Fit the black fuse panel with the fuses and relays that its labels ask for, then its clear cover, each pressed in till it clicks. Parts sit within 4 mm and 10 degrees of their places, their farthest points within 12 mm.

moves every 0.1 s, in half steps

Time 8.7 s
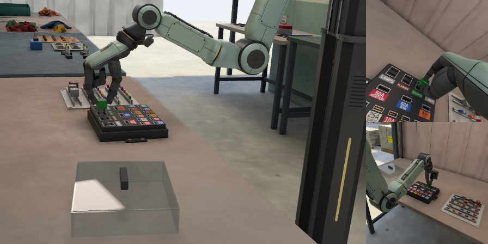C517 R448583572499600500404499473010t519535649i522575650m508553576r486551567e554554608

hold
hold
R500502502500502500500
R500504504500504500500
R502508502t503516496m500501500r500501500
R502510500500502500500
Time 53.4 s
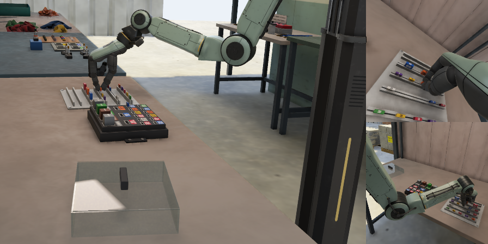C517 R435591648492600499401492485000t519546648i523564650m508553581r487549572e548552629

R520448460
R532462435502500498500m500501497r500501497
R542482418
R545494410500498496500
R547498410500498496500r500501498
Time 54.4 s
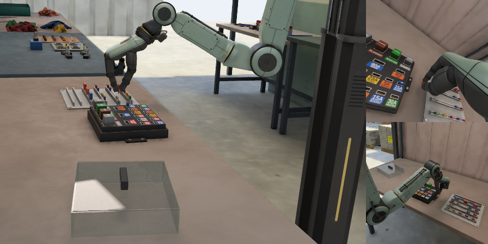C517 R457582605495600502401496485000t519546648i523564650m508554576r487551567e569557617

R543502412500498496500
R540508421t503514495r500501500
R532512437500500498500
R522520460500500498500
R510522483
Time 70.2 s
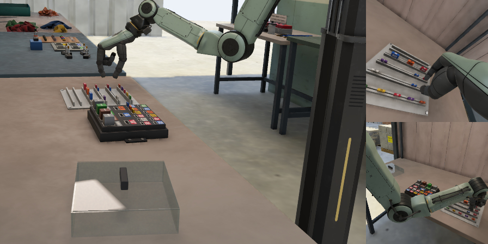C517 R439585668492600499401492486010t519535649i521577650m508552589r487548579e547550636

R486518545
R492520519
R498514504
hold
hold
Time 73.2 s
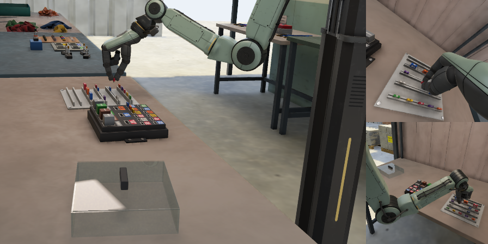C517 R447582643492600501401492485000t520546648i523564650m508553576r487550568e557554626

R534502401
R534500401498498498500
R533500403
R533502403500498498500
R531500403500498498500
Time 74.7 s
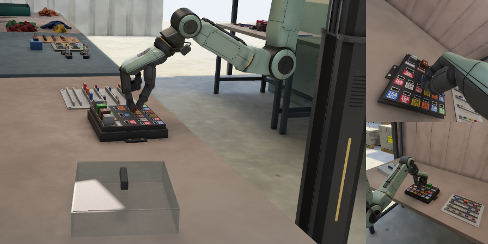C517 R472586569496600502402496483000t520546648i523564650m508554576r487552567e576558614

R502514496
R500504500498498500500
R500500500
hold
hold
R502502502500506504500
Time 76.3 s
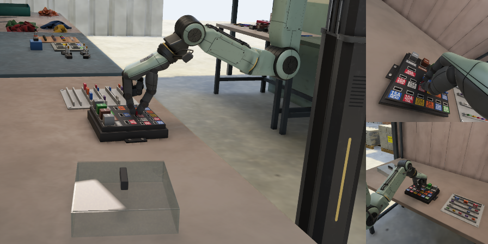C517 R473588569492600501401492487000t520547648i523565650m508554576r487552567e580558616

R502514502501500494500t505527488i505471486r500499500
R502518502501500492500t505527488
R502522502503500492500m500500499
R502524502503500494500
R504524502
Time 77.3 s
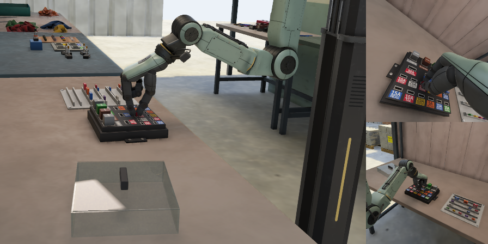C517 R473589569496600501401496487000t519547648i522564650m508554575r487552567e578558615

R500504500t501510497i502488496
R500500500t501507498i502491497
R500494502t501505499i501493498
R500488502t501504499i501494498m500499501r500499501
R500490500t500503499i500496499m500499503r500499502
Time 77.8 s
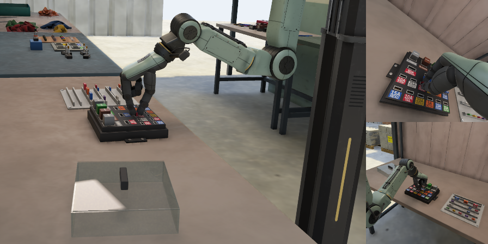C517 R473589569497600501401497487000t519545649i522565650m508554576r487552567e577558614

R500492500m500499504r500498504
Rt500502499i500498499m500499505r500498504
Rm500499505r500499504
Rm500500504r500499503
Rm500500503r500500503
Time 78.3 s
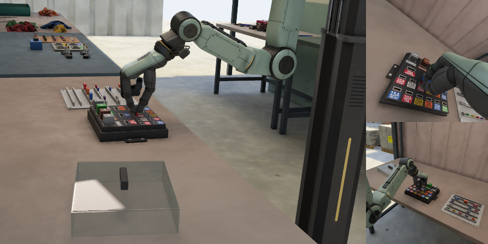C517 R473588569497600501401497487000t519547648i522563650m508552582r487550573e577558614

Ri500499500m500500503r500499503
R502502500
Rt500500501
Rm500500501r500500501
hold
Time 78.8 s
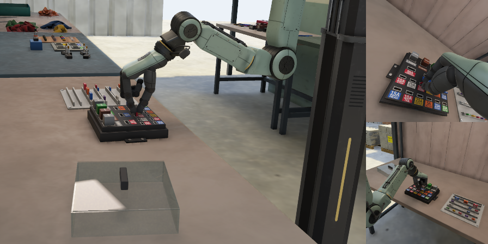C517 R473588569497600501401497487000t519547649i522564650m508552585r487549576e577558614

hold
R500506500t501505498i501493498
R500512500
R502516500t501505498r500500499
R504522500m500500499
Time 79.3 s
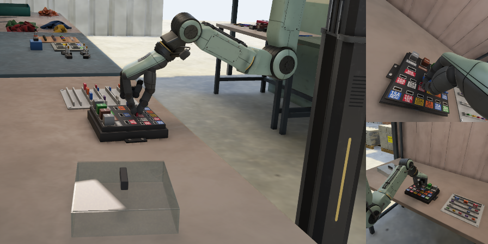C517 R473588569496600501401496487000t519547648i522562650m508552586r487549576e577558614

R504526500
R504528502
R504528502
hold
hold
R504520502t501503499i501497499
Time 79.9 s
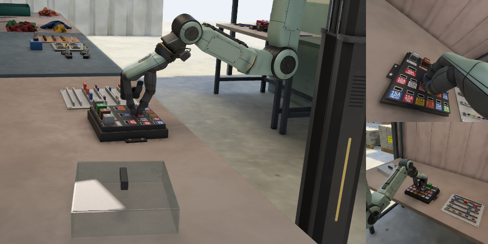C517 R473589569496600501401496487000t519547648i522563650m508552585r487549576e578558615

R502512502t500501500i500499500
R500506500t500499500i500501500
R500502500
R500500500t500498500i500501500
R500496502t500498500i500501500
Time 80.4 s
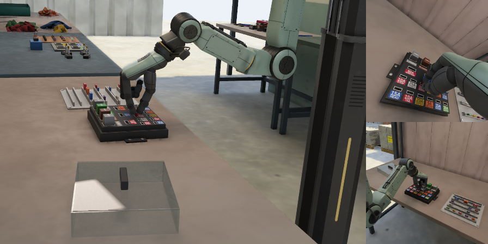C517 R473588569497600501401497487000t518545648i522564650m508552585r487549576e577558614

R499486506t500494500i499506499
R495476516t501491500i498514499m500500502r500500502
R486478543t501491501i498512500m500500503r500500503
R475486572500500502500r500500503
R469492590t501498501m499500503r500500502
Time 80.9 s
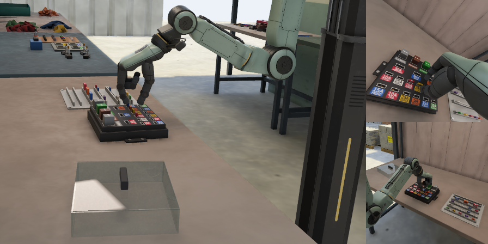C517 R469584581496600501401496487010t519535649i521577650m508552588r487549579e576558615

R469496597500500502500
R466500599500500504500t500501500r500500501
R467502597500500504500
R467500597
R468500599500500502500
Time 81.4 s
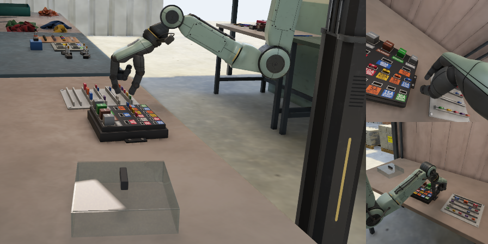C517 R460584608494600500401494486010t519536649i521577650m508552589r487549580e574558617

R468500599500500504500
R469502595
R470508586502502504500
R475514572
R486520545
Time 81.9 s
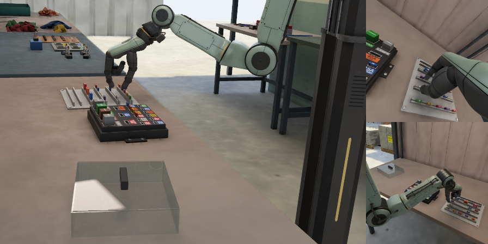C517 R452586631492600499401492487010t519536649i521577650m508552589r487549580e566557621

R494522520500500500500
R497514506
hold
hold
hold
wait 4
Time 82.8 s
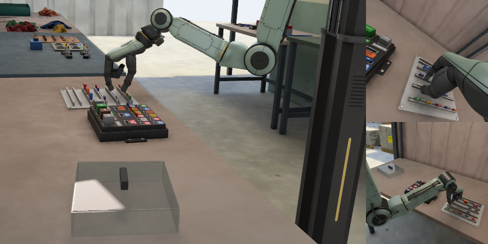C517 R452588632492600499401491487010t519536649i521577650m508552589r487549580e566557621

R500510496t500504500i500497500
R501520494t500506500i501495500
R500524496
R500522498t500505500i501495500
R500514498t500505500i500495500
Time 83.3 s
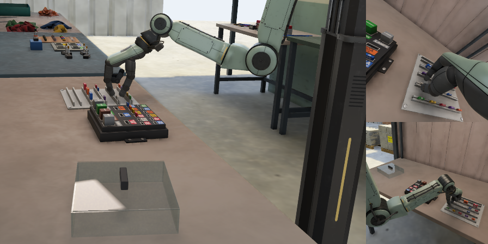C517 R452593632492600499401492487001t520542649i522572650m508552590r487549580e567557621

R500508500t500505500i500495500
Rt500505500i500495500
Rt500505500i501495500
Rt500502499i500499499
Rt500507497i501493497m500500499r500500499
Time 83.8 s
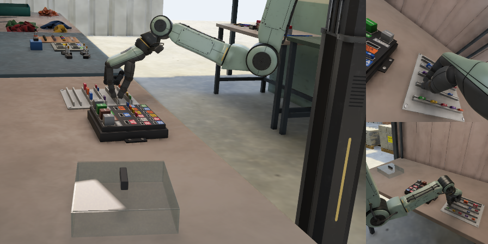C517 R452594632491600499401491487000t520547650i522567651m507552590r487549580e567557621

Rt501512495i502488495m501500496r500500496
Rt502515494i503485494
Rm500500496r500500496
Ri502486495m500500496r500500497
R500498500m500500496r500500497
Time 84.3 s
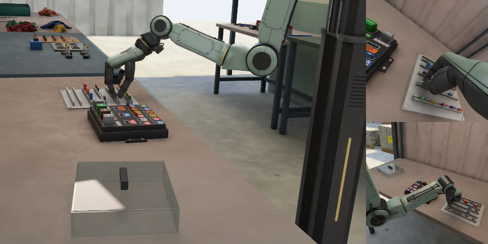C517 R452594632492600499401492487000t520548648i522566650m508552584r487549575e567557621

R500484500m500500496r500500497
R502466496m500500496r500501497
R510452475500498502500
R519448452500498504500m500500496r500501497
R527464426498500504500
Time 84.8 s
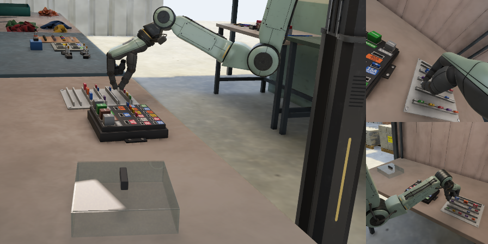C517 R454584626490599499402490486000t520548648i522566650m508553579r487550571e569557620

R533482409498500504500m500501497r500501497
R536496401497498506500
R536500401497498506500
R536500401497498506500
R536500401495498506500
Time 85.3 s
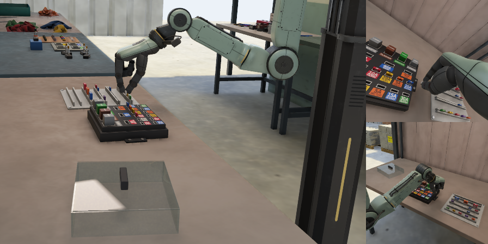C517 R463582600485599498402485485000t520548648i522566650m508554576r487551568e581558617

R536502401495500506500
R535502403495500506500
R535502403496498504500
R535502403496498504500
R530506412497498506500
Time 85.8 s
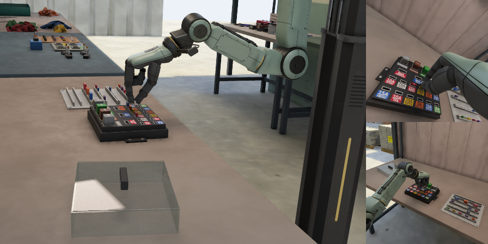C517 R472582573480598495403479486000t520548648i522566650m508554576r487551568e587558619

R527514426498498504500
R516520453
R506520478
R502514496
hold
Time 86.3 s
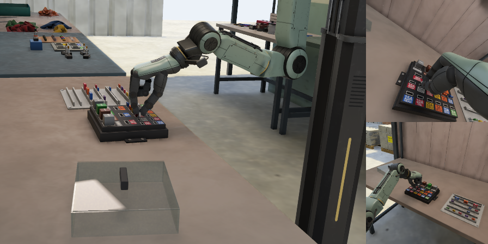C517 R476587561478597494404477485000t520548648i522566650m508554576r487551568e587558620

hold
R500500500
R498502500500500502500
R498502500500498504500
R500504502497496506500
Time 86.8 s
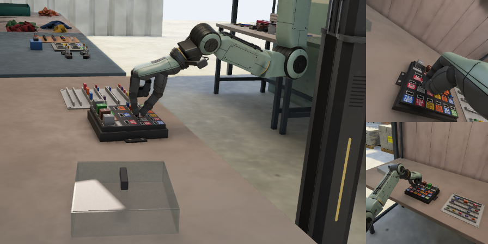C517 R476587561477597493404476484000t520548648i522566650m508554576r487551568e588558621

R500508502
R500510500500498502500
R500510500
R500510500
hold
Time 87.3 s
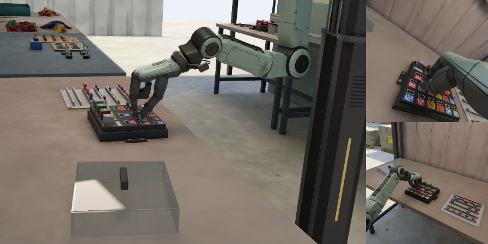C517 R476588561475596492405474483000t520549648i522567650m508554576r487551568e589558621

Rt502512496r500501500
hold
hold
R500508502501500494500t503520492i504477490
R500510502503500490500t504526489i506472487
R498514500504500482500i504471486
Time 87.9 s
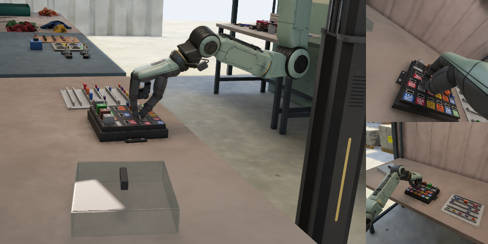C517 R476588562478597493404477483000t522550648i527567650m508554576r487552568e588558621

R498518498504500476500i500470485
R498522500506498476500i505471486
R500524502506498480500
R502524502503500486500
R502524502t504526488
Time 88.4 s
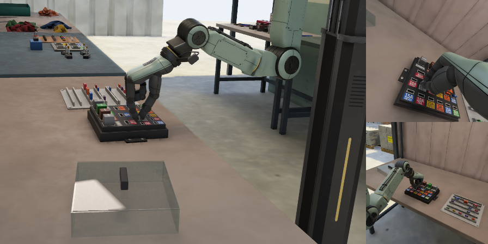C517 R476590561493600495402492482000t519550647i522567650m508554576r487552568e580558616

hold
hold
R502516502t502513495i503485494
R500510500t500499500i500499500
R500506500i500500499
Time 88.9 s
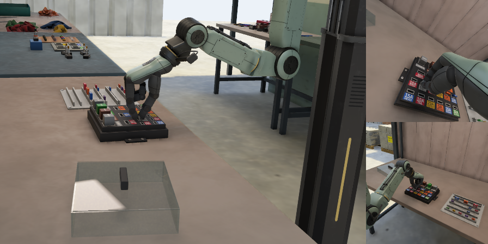C517 R476590561494600495402493482000t519550647i522568650m508554576r487552568e579558615

R500500500t500499500i499500500
R500498500i500501500
R498494502t500499500i500501500
R498484504t500496500i499505500m500500501r500500501
R497474512t501489500i499508500m500500502r500498505
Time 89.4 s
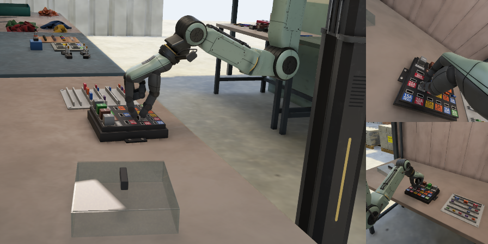C517 R475588562495600496402494482000t518546648i522570650m508554576r487552568e579558615

R492474537t501489501i499507500m500499508r500497508
R486478567t501492501m500499506r500497508
R480488588502502502500m500497506r500499506
R479496596m500498505r500500504
R479500598r500500503
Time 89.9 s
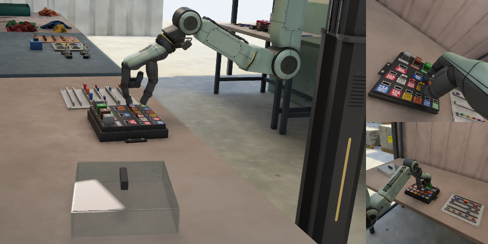C517 R471583580494600496402493483009t519536649i521577650m508551585r487548578e581558617

R479500598
R479502596502502500500m500501502
R477502596504502502500
R477500598
R479498598m500501502
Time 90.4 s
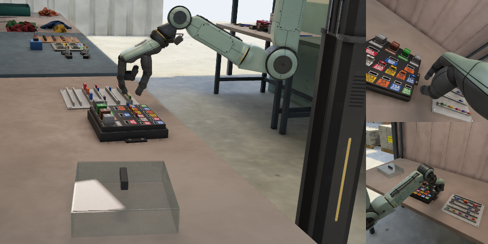C517 R465583607493600497402492483010t519535649i521577650m508551588r487548579e579558617

R479500596502502500500
R479502596
R479500598502502500500
R477500598
R477500596504502502500
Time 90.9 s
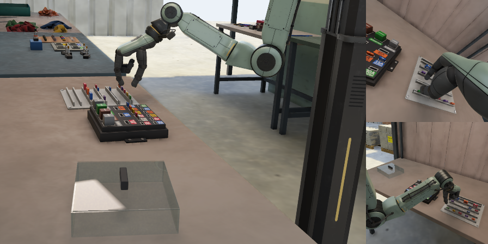C517 R459583634492600497402492484010t519535649i521577650m508552589r487548579e570557621

R479502594
R482508585
R485516571502502500500
R490520543
R496520520
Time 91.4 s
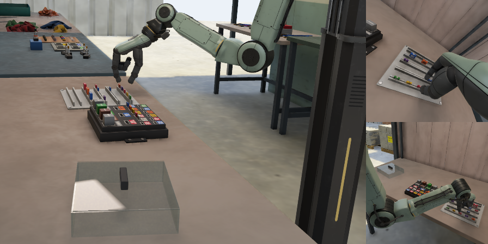C517 R455586655491600498401491485010t519535649i521577650m508552589r487548579e562556628

R500514504
hold
hold
hold
R500512498t500502500i500499500
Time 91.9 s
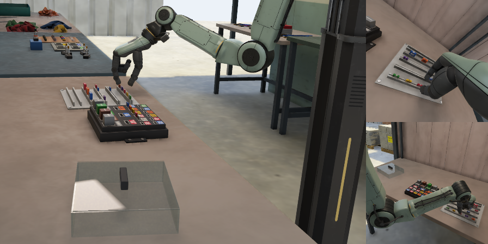C517 R455588656491600499401491485010t519535649i521577650m508552589r487548579e562556627

R503522494t500505500i500496500
R503524494
R500520498t500505500i501495500
R498512500t500504500i501495500
R500506500t500504500i501495500
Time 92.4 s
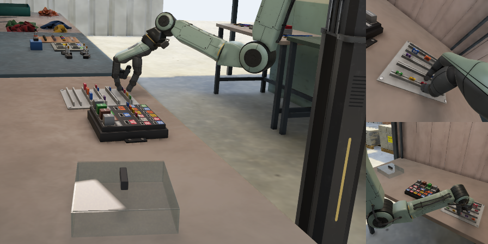C517 R455593655491600499401491485001t520541649i521572650m508552589r487548579e564556627

R500504500t500504500i500495500
Rt500504500i500495500
Rt499504500i500495500
R500498500
Rt500505498i501495498m499501499r500500499
